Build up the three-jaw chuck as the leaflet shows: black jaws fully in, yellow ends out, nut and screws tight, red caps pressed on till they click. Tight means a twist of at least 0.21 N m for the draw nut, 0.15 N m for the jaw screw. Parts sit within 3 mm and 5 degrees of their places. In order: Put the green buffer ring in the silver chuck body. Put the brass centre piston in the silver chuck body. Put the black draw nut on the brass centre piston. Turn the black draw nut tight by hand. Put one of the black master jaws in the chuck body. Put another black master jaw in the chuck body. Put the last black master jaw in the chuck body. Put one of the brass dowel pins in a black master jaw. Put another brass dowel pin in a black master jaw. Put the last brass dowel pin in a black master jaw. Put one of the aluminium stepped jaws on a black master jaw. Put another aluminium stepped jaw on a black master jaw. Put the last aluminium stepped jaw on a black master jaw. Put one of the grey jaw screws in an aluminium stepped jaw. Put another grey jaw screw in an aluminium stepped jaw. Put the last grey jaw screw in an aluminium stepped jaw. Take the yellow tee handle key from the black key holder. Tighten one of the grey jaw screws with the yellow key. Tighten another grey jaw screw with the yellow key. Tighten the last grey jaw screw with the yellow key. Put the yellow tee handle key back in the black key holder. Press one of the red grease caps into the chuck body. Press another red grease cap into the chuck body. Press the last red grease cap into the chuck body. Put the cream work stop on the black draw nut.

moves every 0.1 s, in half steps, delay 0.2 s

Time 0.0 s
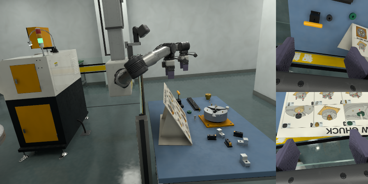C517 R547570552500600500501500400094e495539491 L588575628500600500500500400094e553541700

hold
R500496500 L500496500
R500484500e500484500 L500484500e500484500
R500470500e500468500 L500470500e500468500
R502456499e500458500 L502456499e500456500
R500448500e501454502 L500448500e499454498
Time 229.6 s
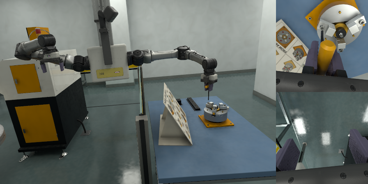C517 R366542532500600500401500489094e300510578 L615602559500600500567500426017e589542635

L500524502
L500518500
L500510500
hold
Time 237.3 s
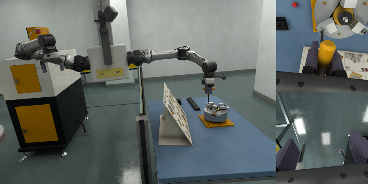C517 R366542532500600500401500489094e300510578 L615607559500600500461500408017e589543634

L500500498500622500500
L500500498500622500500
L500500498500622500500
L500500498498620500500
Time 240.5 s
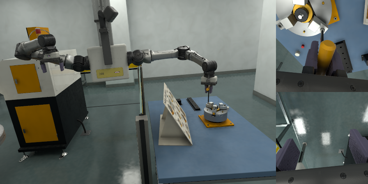C517 R366542532500600500401500489094e300510578 L615605559500600500407500536017e589542634

L500500500500378502500
L500500500500378500500
L500500500500378500500
L500500500500380500500
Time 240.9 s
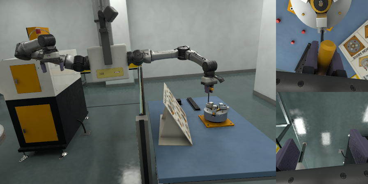C517 R366542532500600500401500489094e300510578 L615605559500600500409500459017e589542634

L500500500500380500500
L498498500500380500500
L498498500500378500500
L500500500500378500500
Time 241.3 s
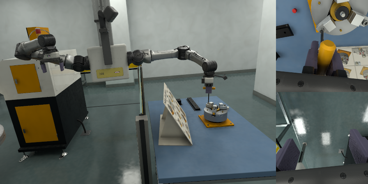C517 R366542532500600500401500489094e300510578 L615606559500600500473500404017e589542634

L500500500500378500500
L500500498500382500500
L500498498500402500500
L500500500500430500500
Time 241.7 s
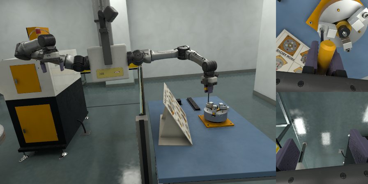C517 R366542532500600500401500489094e300510578 L615605559500600500567500426017e589542634

L500502502500462500500
L500506500
L500508500
L500508500
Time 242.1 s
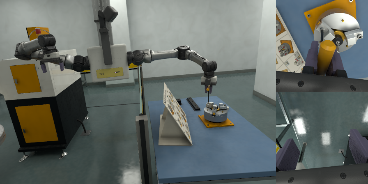C517 R366542532500600500401500489094e300510578 L615606559500600500587500451017e589542634

hold
hold
hold
L500500500500524500500
L500500500500552500500
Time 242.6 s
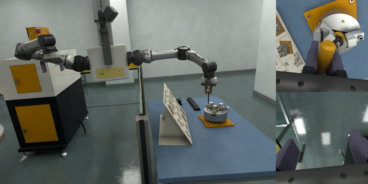C517 R366542532500600500401500489094e300510578 L615607559500600500587500451017e589542634

L500500500500584500500
L500500500500608500500
L500500500500618500500
L502500500500620500500
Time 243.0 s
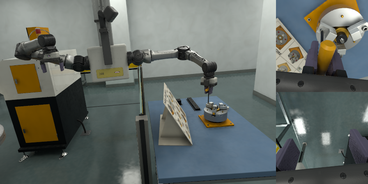C517 R366542532500600500401500489094e300510578 L615607559500600500565500424017e589542634

L502500500500622500500
L500500500500622500500
L500500500498622500500
L502500500498622500500
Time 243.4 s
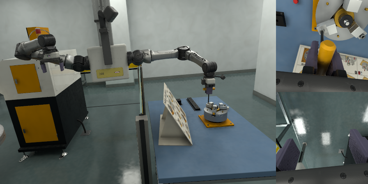C517 R366542532500600500401500489094e300510578 L615607559500600501472500404017e589542634

L501500498500620500500
L500500498500620500500
L500500498500622500500
L500500498500622500500
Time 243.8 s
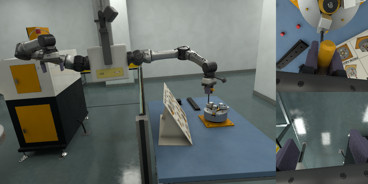C517 R366542532500600500401500489094e300510578 L615607559500600500413500451017e589542634

L500500498500622500500
L500500498498622500500
L500500498498622500500
L500500498498622500500
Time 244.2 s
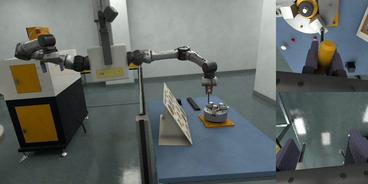C517 R366542532500600500401500489094e300510578 L615607558500600501407500537017e589543633

L500500498500622500500
L500500498500622500500
L500500498498620500500
L498500500498620500500
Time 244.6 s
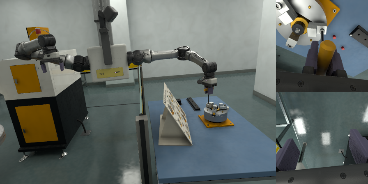C517 R366542532500600500401500489094e300510578 L615607558500600501482499598017e589543633

L498500500498622500500
L498500500500618500500
L500500500500596500500
L500498500500570500500
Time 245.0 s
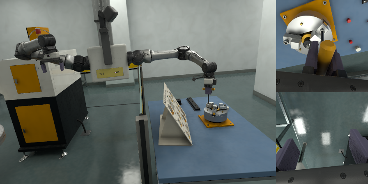C517 R366542532500600500401500489094e300510578 L615607558500600500556500583017e589542634

L500494500500538500500
L500488500500510500500
L500488500500478500500
L500494500500448500500
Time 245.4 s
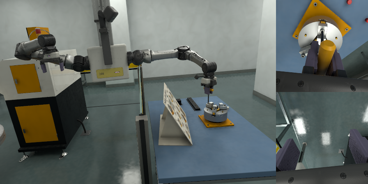C517 R366542532500600500401500489094e300510578 L615607558500600500591500542017e589542634

L500500500500416500500
L502500500500392500500
L502500500500382500500
L502500500500380500500
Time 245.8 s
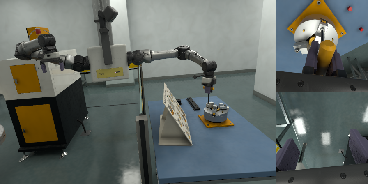C517 R366542532500600500401500489094e300510578 L615606558501600500563500578017e589542634

L500500500500380500500
L500500500500380500500
L500500500500380500500
L500500500500378500500
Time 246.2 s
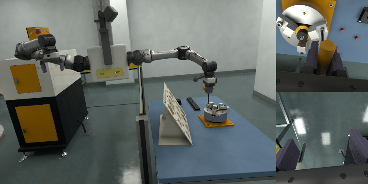C517 R366542532500600500401500489094e300510578 L615606558501600500491500600017e589542634

L500500502500378500500
L500500502500380500500
L500498500500380500500
L500498500500378500500
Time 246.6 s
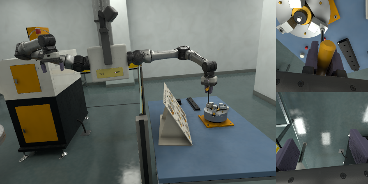C517 R366542532500600500401500489094e300510578 L615606559500600501411500546017e589542634

L500500500498378500500
L500500500498378500500
L500500500500378500500
L500500500500380502500
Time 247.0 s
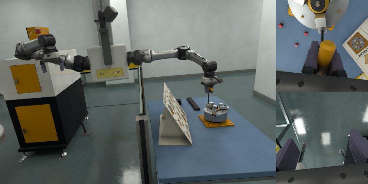C517 R366542532500600500401500489094e300510578 L615606559500600500408500460017e589541634

L498500500500380502500
L498498500500378500500
L500498500500378500500
L500500500500378500500
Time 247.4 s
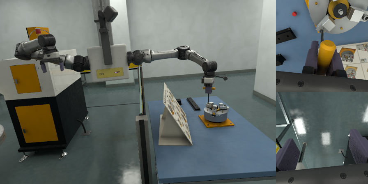C517 R366542532500600500401500489094e300510578 L615606559499600500473500404017e589541634

L500500500500378500500
L500500500500382500500
L500498500500404500500
L500500500500430500500
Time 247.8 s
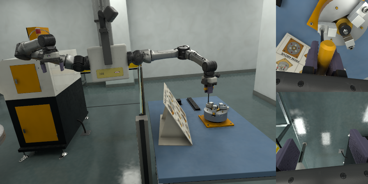C517 R366542532500600500401500489094e300510578 L615606559500600500558500419017e589541634

L500502500500462500500
L500506500500486500500
L500508500
L500506500
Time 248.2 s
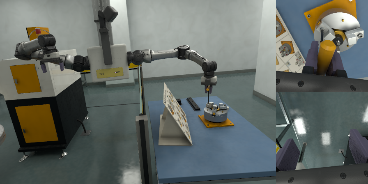C517 R366542532500600500401500489094e300510578 L615606559500600500587500451017e589541634

L500504500
hold
hold
hold
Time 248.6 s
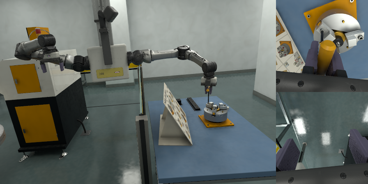C517 R366542532500600500401500489094e300510578 L615607559500600500587500451017e589541634

L500498500500524500500
L500498500500552500500
L500500500500584500500
L500500500500608500500
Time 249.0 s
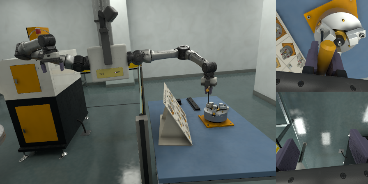C517 R366542532500600500401500489094e300510578 L615607559500600500577500436017e589541634

L502500500500618500500
L502500500500620500500
L502500500500622500500
L500500500500622500500
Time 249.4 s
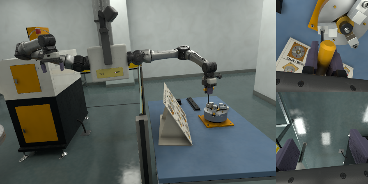C517 R366542532500600500401500489094e300510578 L615607559499600500505500400017e589542634

L500500498500622500500
L500500498498622500500
L501500498498620500500
L502500500500620500500
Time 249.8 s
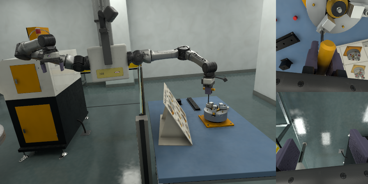C517 R366542532500600500401500489094e300510578 L615607559500600501433500426017e589542634

L500500498500622500500
L500500498500622500500
L500500498498620500500
L500500498498620500500
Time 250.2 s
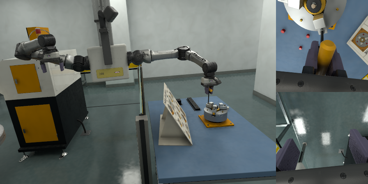C517 R366542532500600500401500489094e300510578 L615607559500600501400500506017e589542633

L500500498498622500500
L500500498500622500500
L500500498500622500500
L500500498498622500500
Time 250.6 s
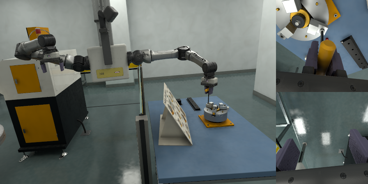C517 R366542532500600500401500489094e300510578 L615607558500600501441499581017e589542633

L500500498498620500500
L498500500498620500500
L498500500498622500500
L498500500500618500500
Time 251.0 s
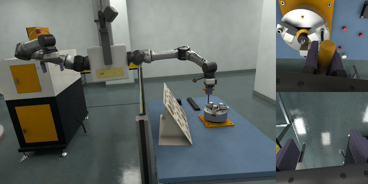C517 R366542532500600500401500489094e300510578 L615607558500600500526500597017e589542633

L500500500500598500500
L500498498500570500500
L500494500500538500500
L500488500498508500500
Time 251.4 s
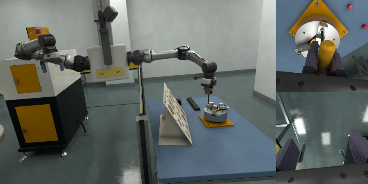C517 R366542532500600500401500489094e300510578 L615607558500600500588500547017e589542634

L500488500498476500500
L500494500500448500500
L500500500500418500500
L502502500500394500500
